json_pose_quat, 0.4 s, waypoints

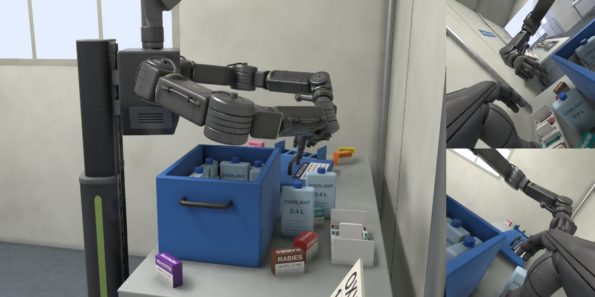R 453 -147 254, -15 43 -89, 20 90 39, 54, tips 12 6 105, 20 72 105, 5 73 105, -8 34 56, -18 33 50. L 556 -1 284, -7 -39 -92, 16 91 -39, 54, tips 12 -6 105, 20 -72 105, 5 -72 106, -9 -34 56, -18 -33 50. Base. Camera 137 -1469 580, 8 97 -23, 100 -8 0
{"right": {"position": [0.453, -0.147, 0.254], "rotation": [0.096, -0.085, -0.969, -0.211], "gripper": 0.054, "thumb": [0.012, 0.006, 0.105], "index": [0.020, 0.072, 0.105], "middle": [0.005, 0.073, 0.105], "ring": [-0.008, 0.034, 0.056], "little": [-0.018, 0.033, 0.050]}, "left": {"position": [0.556, -0.001, 0.284], "rotation": [0.018, -0.084, -0.976, 0.199], "gripper": 0.054, "thumb": [0.012, -0.006, 0.105], "index": [0.020, -0.072, 0.105], "middle": [0.005, -0.072, 0.106], "ring": [-0.009, -0.034, 0.056], "little": [-0.018, -0.033, 0.050]}, "base": [0.000, 0.000, 0.000]}

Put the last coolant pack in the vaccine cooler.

{"right": {"position": [0.456, -0.149, 0.168], "rotation": [0.094, -0.085, -0.969, -0.211], "ring": [-0.008, 0.034, 0.055], "little": [-0.017, 0.033, 0.050]}, "left": {"position": [0.557, -0.001, 0.284], "middle": [0.005, -0.073, 0.106], "little": [-0.018, -0.033, 0.049]}}
